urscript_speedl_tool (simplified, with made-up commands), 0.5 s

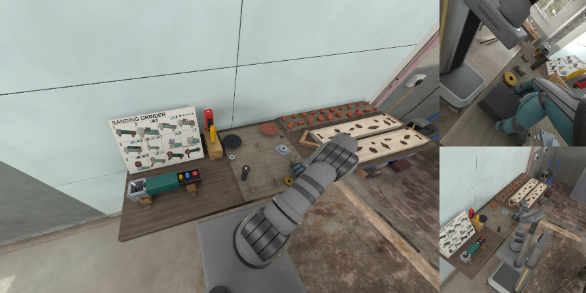R 413 643 382, 0 100 0, -98 0 -20, 54, tips 13 6 105, 17 73 105, 3 73 105. Base. Camera 674, 0 76 65, 100 0 0

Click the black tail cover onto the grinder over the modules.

speedl(in_tool([-0.152, 0.121, -0.097, 0.01, 0.00, 0.56]), a=5)
rq_move(131)
set_thumb([0.000, 0.000, 0.000])
set_index([0.000, 0.000, 0.000])
set_middle([0.000, 0.000, 0.000])
set_base([0.000, 0.000, 0.000])
